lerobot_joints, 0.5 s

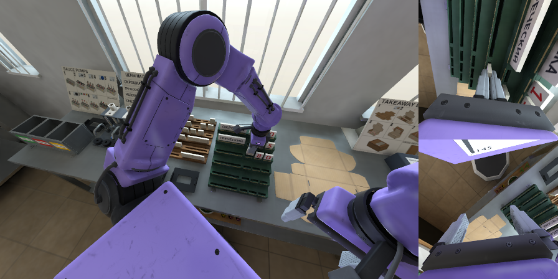R joints 128 40 96 131 95 114 -124, 258 -75 381, 0 0 -100, 0 100 0, 94. L joints 142 0 14 102 0 -49 -26, 502 159 172, 0 0 -100, 86 51 0, 7. Torso joints 783. Base. Head 43 51. Camera 106 52 693, 46 43 -78, 68 -73 0
{"right_j1.pos": 128.4, "right_j2.pos": 39.8, "right_j3.pos": 96.3, "right_j4.pos": 130.5, "right_j5.pos": 95.0, "right_j6.pos": 114.0, "right_j7.pos": -124.0, "right_grip.pos": 100, "left_j1.pos": 142.2, "left_j2.pos": 0.2, "left_j3.pos": 14.0, "left_j4.pos": 101.8, "left_j5.pos": -0.2, "left_j6.pos": -49.0, "left_j7.pos": -25.6, "left_grip.pos": 7, "t1.pos": 783.0, "forward.pos": 0.0, "left.pos": 0.0, "turn_left.pos": 0.0, "pan.pos": 43.1, "tilt.pos": 51.1}

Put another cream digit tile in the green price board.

{"right_j1.pos": 128.4, "right_j2.pos": 39.8, "right_j3.pos": 96.3, "right_j4.pos": 130.5, "right_j5.pos": 95.0, "right_j6.pos": 114.0, "right_j7.pos": -124.0, "right_grip.pos": 100, "left_j1.pos": 140.9, "left_j2.pos": -0.1, "left_j3.pos": 13.8, "left_j4.pos": 101.7, "left_j5.pos": -0.8, "left_j6.pos": -47.5, "left_j7.pos": -25.9, "left_grip.pos": 0, "t1.pos": 783.0, "forward.pos": 0.0, "left.pos": 0.0, "turn_left.pos": 0.0, "pan.pos": 43.1, "tilt.pos": 51.1}
